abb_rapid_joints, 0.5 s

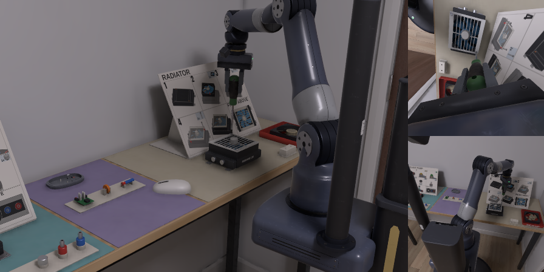R joints 30 37 63 0 81 -146, 510 -259 227, 0 0 -100, 90 43 0, 32. Torso joints 492. Base. Camera -452 1210 692, 56 -76 -34, -80 -60 3
MoveAbsJ [30.1,36.7,62.6,0.2,81.0,-145.8], vmax, fine, tool0;
g_MoveTo 31.6;
Set_torso [491.7];
Set_base [0.0,0.0,0.0];

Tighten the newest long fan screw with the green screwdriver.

MoveAbsJ [29.7,37.1,63.1,-0.2,80.0,-93.2], vmax, fine, tool0;
g_MoveTo 21.9;
Set_base [-0.1,0.1,0.0];
